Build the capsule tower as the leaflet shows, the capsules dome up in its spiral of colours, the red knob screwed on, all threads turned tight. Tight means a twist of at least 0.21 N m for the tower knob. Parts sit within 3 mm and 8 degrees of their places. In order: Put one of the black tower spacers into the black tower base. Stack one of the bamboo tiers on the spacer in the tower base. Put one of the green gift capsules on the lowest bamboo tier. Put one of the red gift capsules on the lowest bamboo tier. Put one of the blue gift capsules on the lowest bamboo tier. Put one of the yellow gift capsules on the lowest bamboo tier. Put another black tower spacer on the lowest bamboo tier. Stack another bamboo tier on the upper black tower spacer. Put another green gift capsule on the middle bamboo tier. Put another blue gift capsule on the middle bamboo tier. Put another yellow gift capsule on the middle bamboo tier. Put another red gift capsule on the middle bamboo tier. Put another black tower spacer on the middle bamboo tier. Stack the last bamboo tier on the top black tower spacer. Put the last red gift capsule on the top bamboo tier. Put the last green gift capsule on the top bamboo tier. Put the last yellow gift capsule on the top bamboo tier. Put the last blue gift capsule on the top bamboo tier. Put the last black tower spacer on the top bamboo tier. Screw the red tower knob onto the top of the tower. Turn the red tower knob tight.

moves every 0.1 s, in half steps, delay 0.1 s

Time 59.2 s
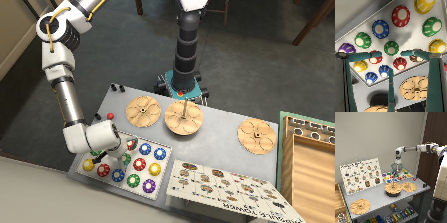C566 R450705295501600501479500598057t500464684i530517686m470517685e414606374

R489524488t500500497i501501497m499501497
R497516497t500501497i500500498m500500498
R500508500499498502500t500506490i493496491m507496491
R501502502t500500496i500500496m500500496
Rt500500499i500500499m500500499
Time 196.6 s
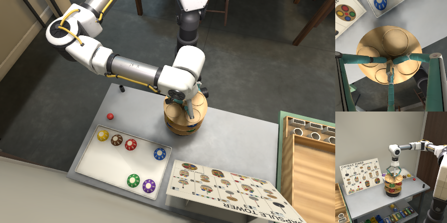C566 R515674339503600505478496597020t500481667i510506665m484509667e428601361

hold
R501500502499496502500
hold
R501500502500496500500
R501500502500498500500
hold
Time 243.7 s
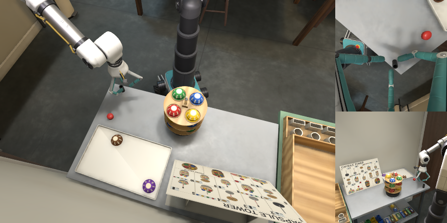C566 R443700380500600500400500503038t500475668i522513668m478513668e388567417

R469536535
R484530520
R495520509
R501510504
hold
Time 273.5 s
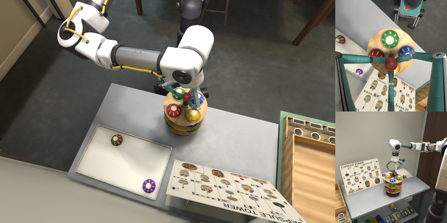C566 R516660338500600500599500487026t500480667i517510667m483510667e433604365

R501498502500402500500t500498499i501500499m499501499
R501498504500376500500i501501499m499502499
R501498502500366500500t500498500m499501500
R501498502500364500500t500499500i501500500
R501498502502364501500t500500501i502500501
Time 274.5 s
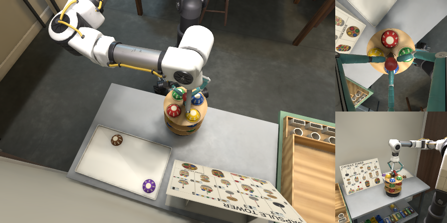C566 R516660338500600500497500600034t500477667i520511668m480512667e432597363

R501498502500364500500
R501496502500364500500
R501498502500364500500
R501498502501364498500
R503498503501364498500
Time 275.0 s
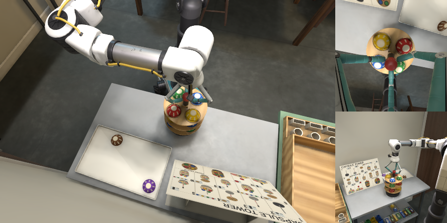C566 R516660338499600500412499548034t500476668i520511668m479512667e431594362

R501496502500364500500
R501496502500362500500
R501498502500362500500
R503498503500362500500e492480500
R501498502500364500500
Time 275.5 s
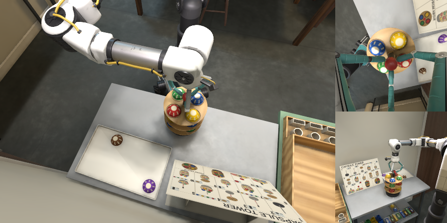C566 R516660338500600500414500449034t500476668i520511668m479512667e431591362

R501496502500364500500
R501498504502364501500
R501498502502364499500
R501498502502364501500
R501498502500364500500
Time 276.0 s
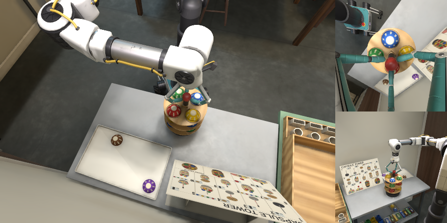C566 R516660338500600500510500401034t500476668i520511668m479512667e431587361

R501498502500362500500
R501498502500372500500t500503500i497499500m502499500
R501498502500416500500t500505500i495498500m504497500
R503496503500474500500t500505500
R503496503500544500500t500505500i500499500m504498501
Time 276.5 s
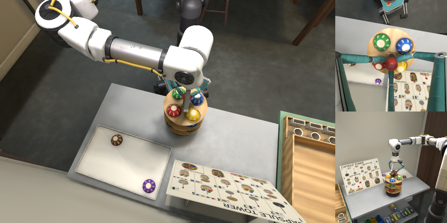C566 R516660338500600500583500444029t500480668i518511668m482511667e431586361

R501498502500596500500t500503498i497497498m503499499
R501498502500626500500t500506496i492495495m507496496
R503498503500634500500t500509494i488494493m510493493
R503498503499636502500t500510494i487494493e497508503
R501496502499636502500m510493494
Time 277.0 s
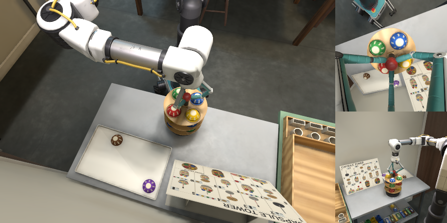C566 R516660338500600501532500405026t500481667i517510667m483511667e431588361

R501496502498638501500t500509495
R501496502498638499500
R501496502498638499500
R501496502500636500500
R501496502500636500500
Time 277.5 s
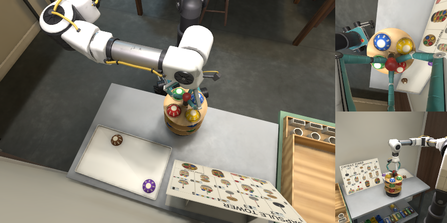C566 R516660338500600500434500425025t500481667i517510667m483510667e431590362

R501496502500636500500e494504505
R501496502500638500500
R501496502499638502500
R501496502499638502500
R501496504499636502500
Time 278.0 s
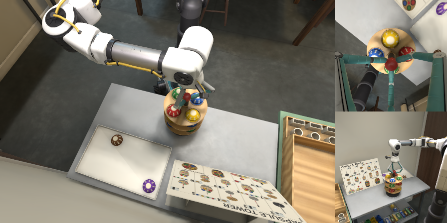C566 R516660338500600500402500518025t500481667i517510667m483510667e431592362

R501494504500636500500
R501494504498636499500
R501496504498638501500
R501496504499638502500
R501494504499636502500
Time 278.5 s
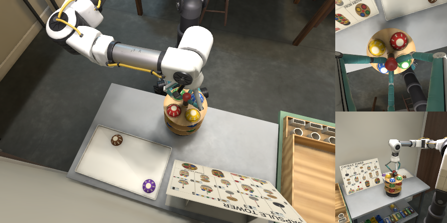C566 R516660338500600500476500597025t500481667i517510667m483510667e432596363

R501494504500636500500
R503494505498636499500
R503496505498638499500
R503494505499638502500
R503494503499636502500
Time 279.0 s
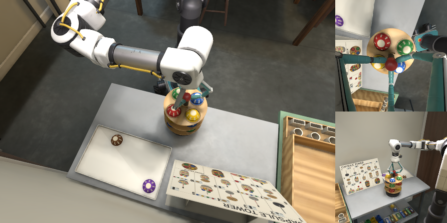C566 R516660338500600500571500570025t500481667i516510667m483510667e432601364

R503494503499636502500e501512504
R503494503498630499500
R503494503498592499500
hold
hold
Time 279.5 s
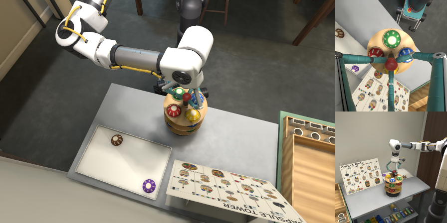C566 R516660338500600500600500492025t500481667i516510667m483510667e433603365

hold
hold
R501496502500492500500t500504498i494497498m506497497
R501496502500478500500t500501500i499500500m501500500
R501496502499442502500t500499500i501500500m499501500
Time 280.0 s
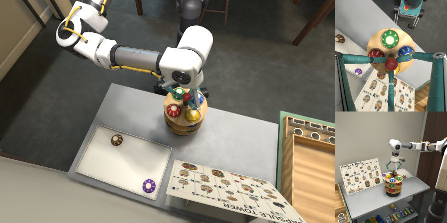C566 R516660338500600500599500489026t500481667i517510668m483510667e433603365

R501498502499404502500t500499500i501500500m499501500
R501498502500376500500t500498499i502500499m499501499
R501498502502366501500t500498499i502501499m498501499
R501498502500364500500i502501499
R501498502500362500500t500499500m499501500
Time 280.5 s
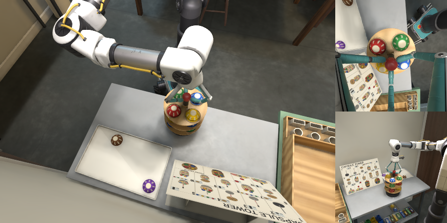C566 R516660338500600500572500570033t500477666i520512667m480511666e432600364

R501498502500362500500t500499501
R501498504500364500500m500500501
R501498502500364500500i501500501
R501498502500364500500
R501496502500364500500
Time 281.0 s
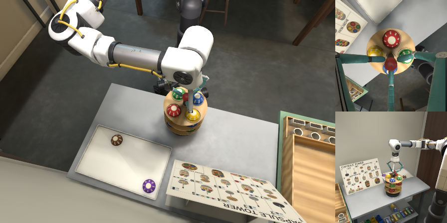C566 R516660338500600500487500599034t500476667i521512667m480512667e432597363

R501498504500364500500
R501498502500362500500
R501498502500362500500
R501498502500364500500
R501496502501364498500
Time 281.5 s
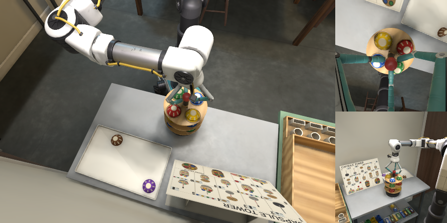C566 R516660338500600500408500539035t500476667i521512668m480512667e431594362

R501496502502364499500e494482498
R501498502502362501500
R503498503500364500500
R503498503500364500500
R501498502501364498500
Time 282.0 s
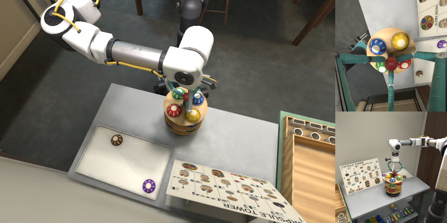C566 R516660338500600500420500440035t500476667i521512668m480512667e431590362

R501496502501362498500
R501498502500362500500
R501498502500364500500
R501498502500364500500
R501496502500364500500
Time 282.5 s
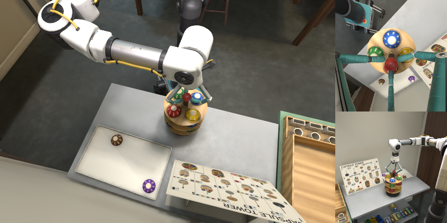C566 R516660338500600500511500401035t500476667i521512668m480512667e431588361

R501498502500364500500e496482499
R501498502500372500500t500503500i497498500m502499500
R501498502500416500500t500505500i495497500m504498500
R501498502500474500500t500505500m504498500
R501498504500544500500t500499500i499500500m504498500
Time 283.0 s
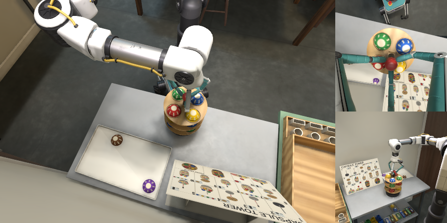C566 R516660338500600500583500444029t500479668i518511668m482511668e430585361

R501498502500596500500t500503498i496497497m504498498
R501498502500626500500t500507495i491495494m508495495
R501498502500634500500t500511494i487493493m511492493
R501496502500636500500
R501496502499636502500t500509496i488494494
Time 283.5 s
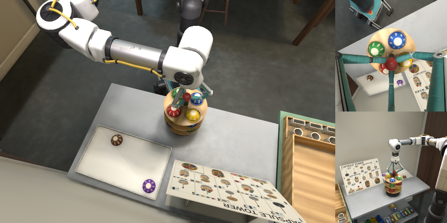C566 R516661338500600500512500401026t500481666i517509667m483510667e430588361

R501496502499638502500
R501496502499638502500
R501496502498638499500
R501496502498636499500e496508505
R501496502498636499500
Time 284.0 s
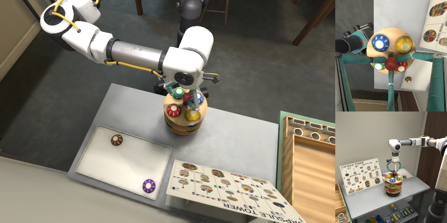C566 R516661338500600500427500432026t500480666i517509667m483510667e431590362

R501496502500636500500
R501496502500638500500
R501496502500638500500
R501496502499638502500
R501496504499636502500
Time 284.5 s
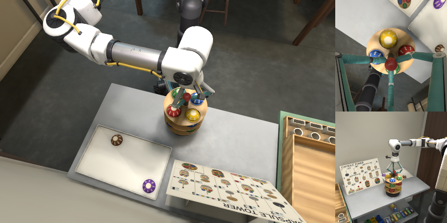C566 R516661338500600500404500528026t500480666i517509667m483510667e431593362

R501496502499636502500
R501496502500636500500e496508505
R501496502498638499500
R501496502499638502500
R501496502499636502500
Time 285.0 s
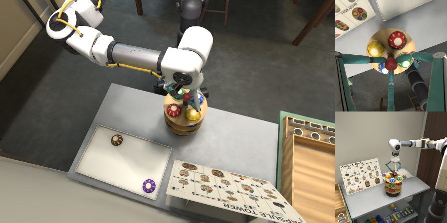C566 R516661338500600500476500597026t500480666i517510667m483510667e431595363

R501496502500636500500
R501496502500636500500
R501494504500638500500
R501496502499638502500
R503496503499638502500
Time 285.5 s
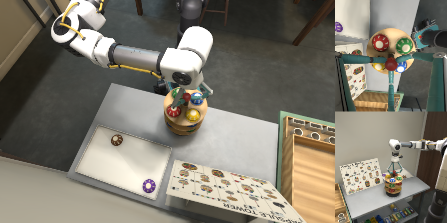C566 R516661338500600500578500563026t500481666i517510667m483510667e432600364

R503496503499636502500
R501494502500628500500
R501496502500590500500
R501494502500548500500
hold
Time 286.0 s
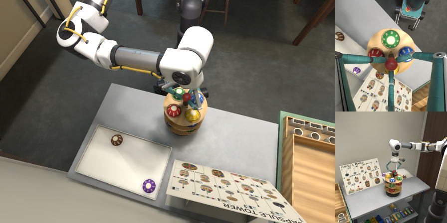C566 R516661338500600500599500487026t500481666i517510667m483510667e433604365

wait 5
R501492502
hold
hold
R501494502498492499500t500504498i494497497m505496497
R501494502498478499500t500500499i499500500m501500500
R501494502500440500500t500499500i501500500m499501500e492482498
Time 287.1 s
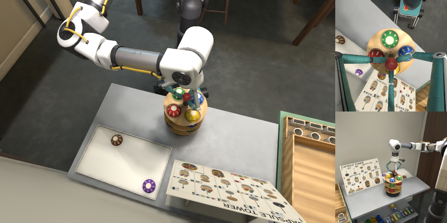C566 R516661338500600500599500487026t500480667i517510667m483510667e433604365

R501496502500402500500t500499500i502500500m499501500
R501498502500376500500t500498500i502500499m499501499
R501500504500366500500m499501500
R501498504500364500500m499501500
R503498503500362500500i501501500m499501500
